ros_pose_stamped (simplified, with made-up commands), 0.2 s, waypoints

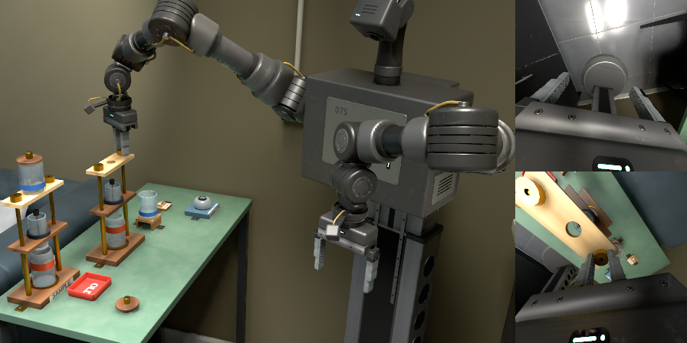R 357 -647 296, 0 0 -100, -8 -100 0, 24. L 364 130 234, 0 0 -100, 0 -100 0, 110. Base. Camera 1233 664 853, -69 -62 -37, -68 73 3
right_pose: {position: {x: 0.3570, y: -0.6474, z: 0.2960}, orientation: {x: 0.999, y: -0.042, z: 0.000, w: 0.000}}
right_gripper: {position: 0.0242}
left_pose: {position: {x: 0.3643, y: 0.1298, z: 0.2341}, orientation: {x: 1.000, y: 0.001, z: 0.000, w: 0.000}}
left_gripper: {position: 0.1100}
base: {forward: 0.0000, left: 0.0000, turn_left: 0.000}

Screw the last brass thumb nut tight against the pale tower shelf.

right_pose: {position: {x: 0.3572, y: -0.6476, z: 0.2970}, orientation: {x: 0.960, y: -0.280, z: 0.000, w: 0.000}}
right_gripper: {position: 0.0000}
left_pose: {position: {x: 0.3645, y: 0.1297, z: 0.2340}, orientation: {x: 1.000, y: 0.001, z: 0.000, w: 0.000}}
